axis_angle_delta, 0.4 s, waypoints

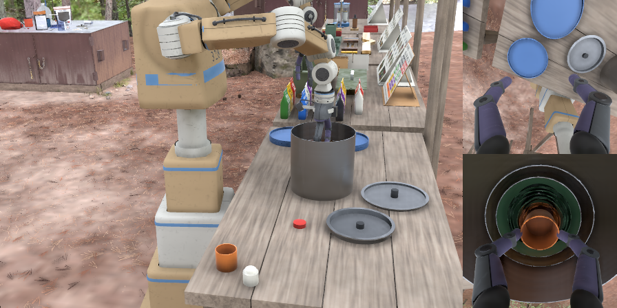R 433 -134 139, 0 1 -100, 36 93 1, 59, tips 0 -38 146, 0 37 146. L 390 280 253, 0 0 -100, 35 -94 0, 99, tips 0 58 146, 0 -57 147. Base. Camera 302 -1697 722, -9 93 -36, 100 9 -3

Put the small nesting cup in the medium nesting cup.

right position: 0.0 -0.1 -3.6; rotation: -0.37 -0.20 0.91 0.6; gripper: 4.3; thumb: 0.0 1.6 -0.3; index: 0.0 -2.4 -0.5
left position: 0.0 0.0 0.0; gripper: 9.8; thumb: 0.0 0.0 0.0; index: 0.0 0.0 0.0
base: 0.0 0.0 0.0
